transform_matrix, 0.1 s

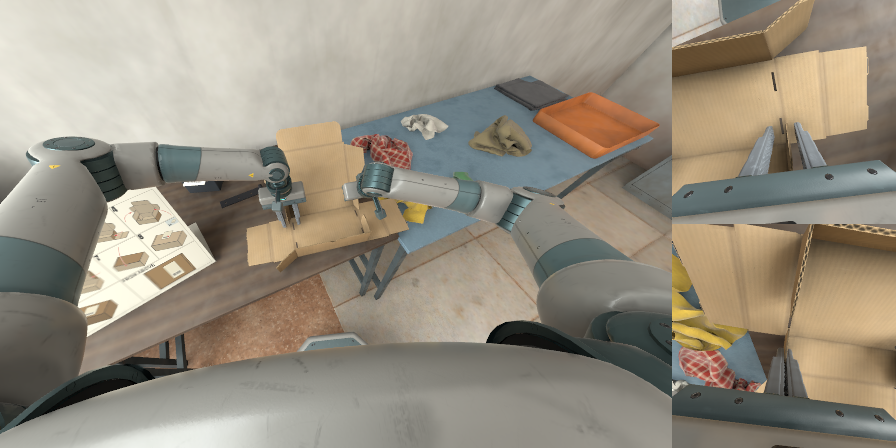R 638 -126 60, 53 8 -85, -15 99 0, 2. L 572 107 26, 0 0 -100, -14 99 0, 38. Base. Head -6 57. Camera 126 -7 678, 54 -5 -84, -10 -100 0
right matrix: -0.837 -0.148 0.527 0.638 -0.127 0.989 0.076 -0.126 -0.533 -0.004 -0.846 0.060; gripper: 0.002
left matrix: -0.990 -0.142 -0.002 0.572 -0.142 0.990 -0.004 0.107 0.002 -0.004 -1.000 0.026; gripper: 0.038
base: 0.000 0.000 0.000
head: -0.098 0.991

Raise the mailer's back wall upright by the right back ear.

right matrix: -0.699 -0.147 0.700 0.626 -0.108 0.989 0.100 -0.127 -0.707 -0.005 -0.707 0.056; gripper: 0.000
left matrix: -0.990 -0.142 -0.001 0.572 -0.142 0.990 -0.005 0.107 0.002 -0.004 -1.000 0.026
